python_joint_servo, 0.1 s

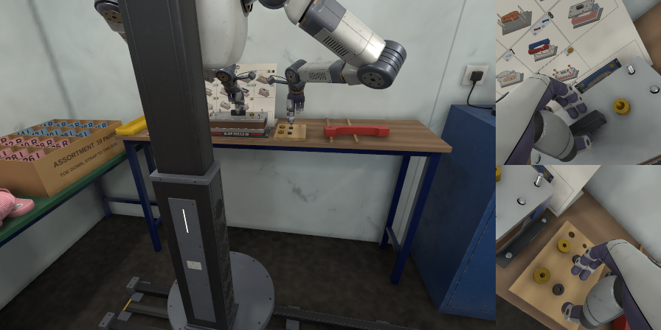R joints 6 56 -40 122 24 -65 48, 404 -251 899, -14 -1 -99, 99 10 -14, 40, tips 15 19 124, 24 74 125, 6 74 125, -10 40 66, -22 39 60. L joints 58 20 -99 109 15 -88 98, 453 -8 928, 5 0 -100, -100 -1 -5, 28, tips 15 -25 124, 24 -68 125, 6 -68 125, -10 -40 66, -22 -39 60. Torso joints 842. Base. Camera -680 -310 1234, 87 21 -45, 21 -98 -5
right.servo_j([0.113, 0.984, -0.695, 2.132, 0.418, -1.131, 0.844])
right.gripper.move(0.040)
right.move_thumb(0.015, 0.019, 0.124)
right.move_index(0.024, 0.074, 0.125)
right.move_middle(0.006, 0.074, 0.125)
right.move_ring(-0.010, 0.040, 0.066)
right.move_little(-0.022, 0.039, 0.060)
left.servo_j([1.018, 0.345, -1.725, 1.911, 0.267, -1.531, 1.714])
left.gripper.move(0.028)
left.move_thumb(0.015, -0.025, 0.124)
left.move_index(0.024, -0.068, 0.125)
left.move_middle(0.006, -0.068, 0.125)
left.move_ring(-0.010, -0.040, 0.066)
left.move_little(-0.022, -0.039, 0.060)
torso.move(0.842)
base.move(0.000, 0.000, 0.000)

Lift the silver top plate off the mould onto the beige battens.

right.move_thumb(0.015, 0.020, 0.125)
right.move_index(0.023, 0.074, 0.126)
right.move_little(-0.021, 0.039, 0.060)
left.servo_j([1.008, 0.346, -1.730, 1.900, 0.254, -1.518, 1.717])
left.move_ring(-0.010, -0.040, 0.065)
left.move_little(-0.021, -0.039, 0.060)
